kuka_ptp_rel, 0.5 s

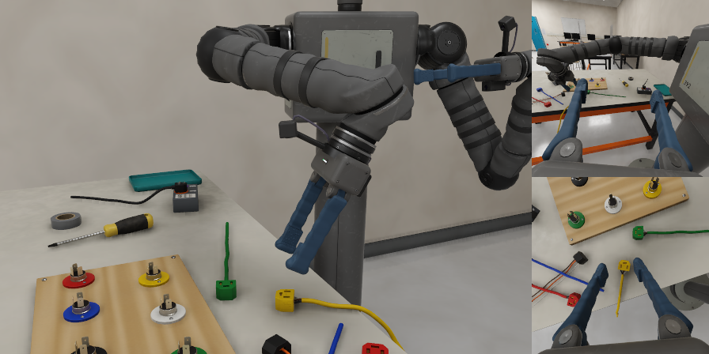R joints 90 20 -101 64 -148 121 87, 662 -245 94, 4 -47 -88, -100 -10 1, 52. L joints 12 23 15 141 -101 100 -62, 328 103 323, 8 -99 -7, -99 -7 -11, 124. Camera 1303 -350 389, -96 10 -27, 10 99 -1

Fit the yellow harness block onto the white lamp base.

R: PTP_REL {A1 -0.45, A2 -10.27, A3 -5.24, A4 -15.58, A5 7.96, A6 0.11, A7 6.50}
